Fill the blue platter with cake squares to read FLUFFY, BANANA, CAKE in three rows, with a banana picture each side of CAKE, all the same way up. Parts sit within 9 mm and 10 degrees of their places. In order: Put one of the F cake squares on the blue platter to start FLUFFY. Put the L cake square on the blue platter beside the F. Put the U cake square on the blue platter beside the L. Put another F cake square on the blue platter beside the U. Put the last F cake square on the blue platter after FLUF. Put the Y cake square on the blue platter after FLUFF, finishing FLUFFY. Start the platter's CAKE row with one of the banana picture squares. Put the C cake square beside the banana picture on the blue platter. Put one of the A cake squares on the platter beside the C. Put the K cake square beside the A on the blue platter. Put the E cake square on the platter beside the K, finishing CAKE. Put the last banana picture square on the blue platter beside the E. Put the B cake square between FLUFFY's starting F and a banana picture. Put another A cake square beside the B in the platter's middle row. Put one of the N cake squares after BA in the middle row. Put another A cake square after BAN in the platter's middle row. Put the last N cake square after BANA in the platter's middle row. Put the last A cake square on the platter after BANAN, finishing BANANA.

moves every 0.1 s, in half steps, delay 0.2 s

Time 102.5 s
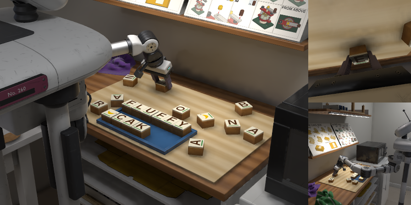C527 R509686656526589536420500559044e412644596

hold
hold
R500500500500500500497
hold
hold
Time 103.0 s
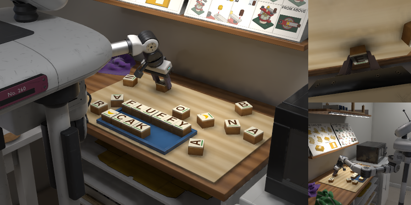C527 R509686656527589536420500559041e412644596

hold
R500494500
R500484500500500500497
R500468500500500500496
R499456498500500500509
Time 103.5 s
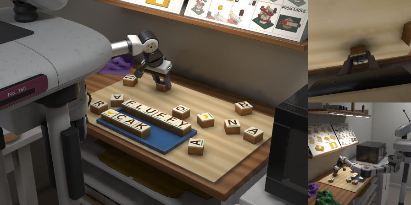C527 R509685656527589536420500559040e412643596

R500450491500492500497
R499450480500482500500
R496458463500468500500
R494468446500454500509
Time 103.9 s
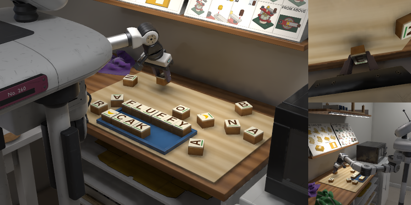C527 R509676655525589537417500556037e413637596

R493482431498438501500
R493492420498428501500e526468502
R492498413500422500500
R490500410500420500500
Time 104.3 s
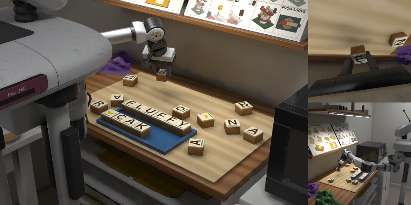C527 R507670645513589543404500528038e414631595

R492502409498420501500e551450498
R492502409498418501500e556448495
R489500408498418501500e554466498
R491500407498418501500e549464494
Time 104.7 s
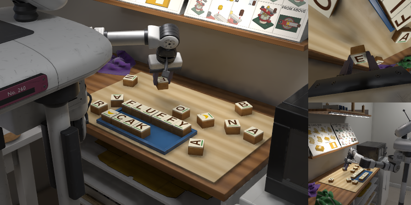C527 R505671626488589543404501471038e422623595

R492502409498418501500e546456489
R492500409500418500500e538468491
R491500407499418498500e527484495
R491502407497418499500
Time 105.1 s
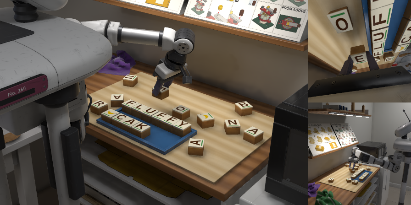C527 R503671606466590529437501422038e433614594

R491502407497418499500
R494500408498420501500e497498499
R492500409498418501500e488500499
R492500409497418499500
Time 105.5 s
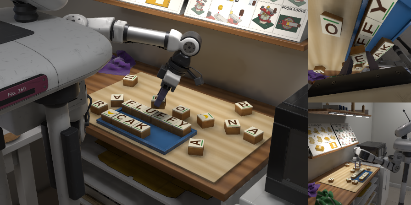C527 R501671587457590505492502400038e437611593

R492500413499424498500e467500497
R494500421499430498500e463516504
R495500437497442499500e465524507
R498500454497458499500e472514504
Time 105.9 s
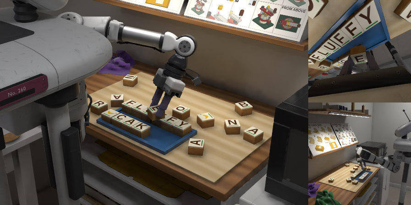C527 R499671568461590481548502412038e433610592

R500502470499474498500
R500502484499486498500
hold
hold
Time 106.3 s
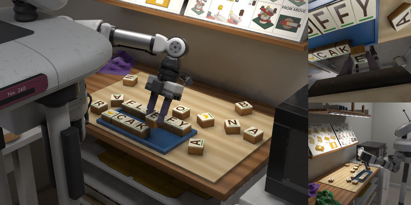C527 R498672557471590468575501433038e426613592

hold
hold
hold
R500512500
R500526500
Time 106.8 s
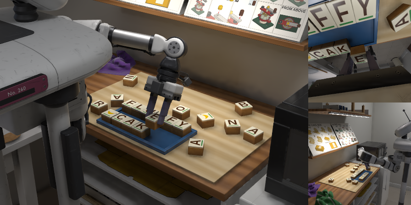C527 R498672557471590468575500434038e426613592

R500542500
R499550498
R499546498
R499536498
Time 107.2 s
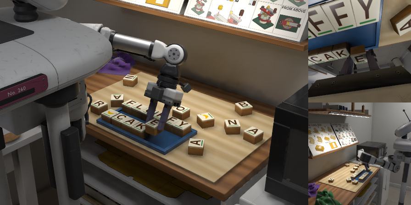C527 R498678557471590468575500434038e427615593

R497522499
R496512497502500499510
hold
hold
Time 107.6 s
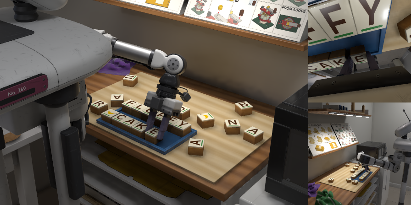C527 R498685556472590468575500434038e427619595

hold
hold
R500500500
hold
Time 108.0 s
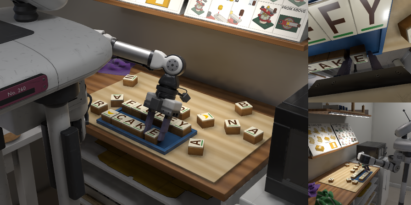C527 R497685556472591468575500434048e427619595

hold
R500490500
R500480500
R500468500
R503462501501498502500
R511460508504494503500e502494499
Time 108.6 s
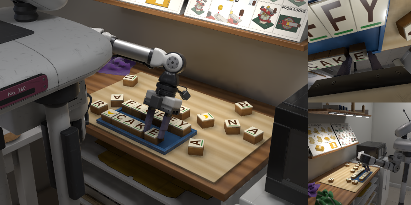C527 R497681556472591468575500434048e426617594

R522462515507486501506e509508504
R539476527516474500500e519498501
R557490538522464499500e533496503
R574498549527452499500e545498503
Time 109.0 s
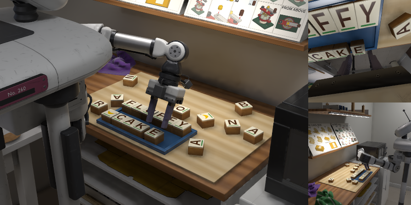C527 R501674559474592470580504440048e427616594

R586500558530442497500e550502505
R593502563533438494500e554502503
R596506564532436492500e554508503
R591514560527438490500e554514503
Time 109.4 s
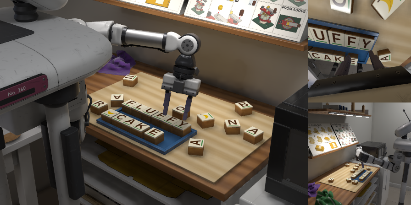C527 R517673569484597482596511475054e436616595

R584520555523442488500e547508499
R568522545519452490500e537500496
R550520534513466491500
R530514522508480494500
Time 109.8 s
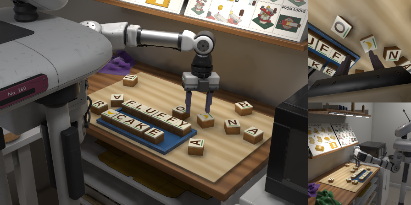C527 R537677583497600497597504524054e449617595

R516508512504488495500
hold
hold
R500500500
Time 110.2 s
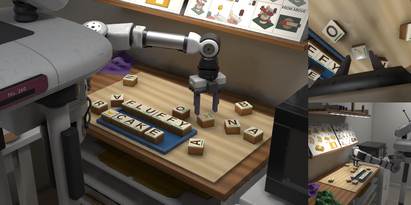C527 R542679586501600500594499535054e452618594

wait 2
R500510500
R500520500
R500534500
R499540498500500500497
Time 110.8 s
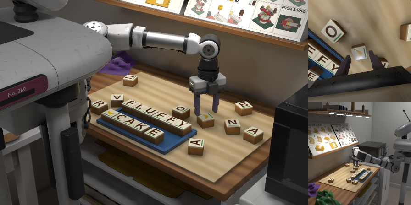C527 R542680586501600500594499534054e452618595

R499534498
R500520500
R500508500500500500497
hold
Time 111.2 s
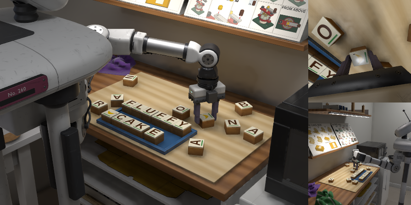C527 R542687586501600500594499534051e452621596

R500500500500500500497
hold
R500500500500500500497
hold
